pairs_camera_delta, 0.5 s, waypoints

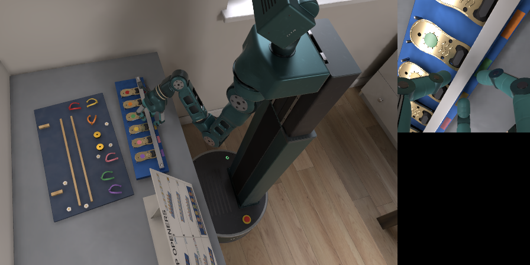R -200 -62 1271, -28 53 80, 92 -9 38, 41, tips 0 -28 153, 25 14 153, -25 15 153. Base. Camera 1135, 9 -49 -87

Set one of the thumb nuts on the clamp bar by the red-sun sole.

position x=-20 y=-15 z=-45 rotation rx=+0.5 ry=-0.2 rz=-1.9 grip=-3 thumb thumb_x=+0 thumb_y=+1 thumb_z=+0 index index_x=+0 index_y=-1 index_z=+0 middle middle_x=+1 middle_y=-1 middle_z=+0 | base forward=+0 left=+0 turn_left=+0.0
